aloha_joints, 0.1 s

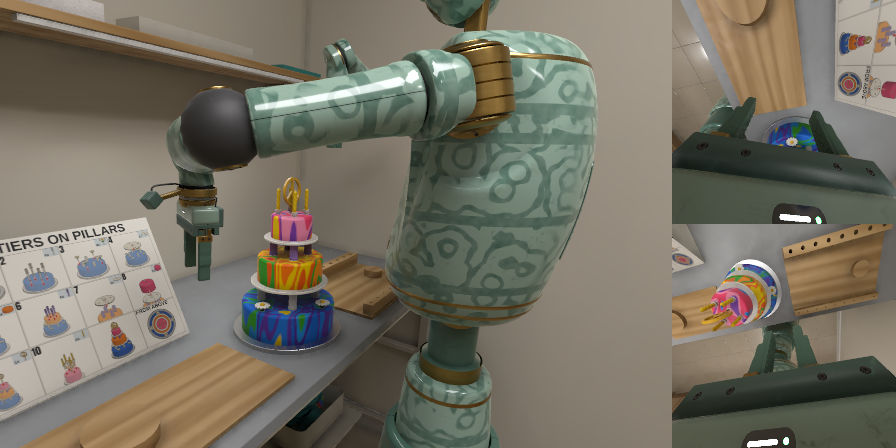R joints 100 57 -74 126 155 -132 136, 338 -234 1266, 1 1 -100, -27 -96 -1, 26. L joints 78 33 -91 89 107 -98 -44, 485 168 1031, 1 2 -100, 76 -65 0, 76. Torso joints 475. Base. Camera 53 824 1292, 24 -95 -21, -96 -26 6
[1.363, 0.576, -1.584, 1.554, 1.869, -1.714, -0.761, 0.69, 1.743, 0.997, -1.293, 2.202, 2.710, -2.309, 2.374, 0.23, 0.475, 0.000, 0.000, 0.000]

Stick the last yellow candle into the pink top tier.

[1.362, 0.576, -1.584, 1.553, 1.869, -1.714, -0.762, 0.69, 1.662, 1.135, -1.270, 2.231, 2.652, -2.310, 2.251, 0.23, 0.475, 0.000, 0.000, 0.000]
